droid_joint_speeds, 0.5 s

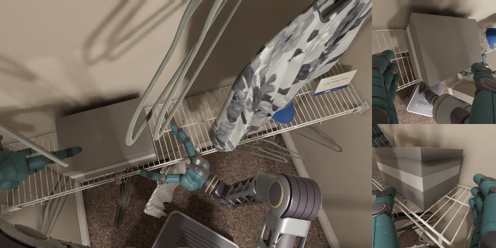R joints -23 61 -4 127 118 77 -99, 462 362 1109, 9 100 -1, 100 -9 2, 202, tips 0 -119 232, 37 115 235, 0 116 235, -37 117 234. L joints 92 -7 -2 112 41 75 14, 219 681 1272, 63 -16 -76, 42 -75 51, 202, tips 0 119 232, 37 -116 235, 0 -116 235, -37 -115 235. Torso joints 158. Camera 226 104 2308, 31 18 -93, 48 -88 -1

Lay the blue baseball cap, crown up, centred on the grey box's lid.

[0.23, -0.18, -0.25, 0.00, -0.33, 0.07, 0.17, 0.00, 0.000, 0.000, 0.000, 0.000, 0.002, 0.000, 0.000, 0.000, 0.000, 0.000, 0.000, 0.000, 0.25, -0.26, 0.09, -0.12, -0.37, -0.09, 0.24, 0.00, 0.000, 0.000, 0.000, 0.000, 0.000, 0.000, 0.000, 0.000, 0.000, 0.000, 0.000, 0.000, 0.000]
